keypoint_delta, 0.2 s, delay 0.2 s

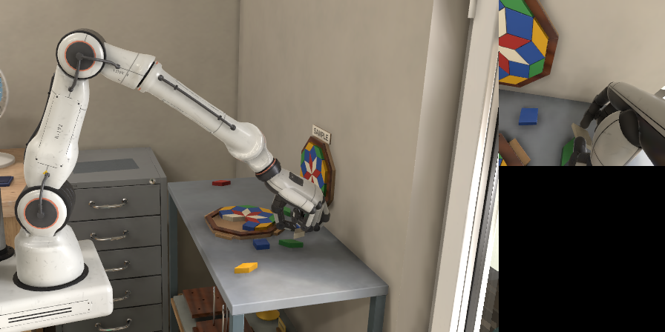R 147 574 1358, 4 98 20, 99 -1 -13, 8, tips 24 46 155, 25 86 157, 9 64 89, -15 60 80, -31 60 72. Base. Camera 618, 1 28 96, 100 -3 0

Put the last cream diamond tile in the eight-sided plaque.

R432500555496500495481501506t501505498i501495498m500499500r500500500l501500500 B500500500
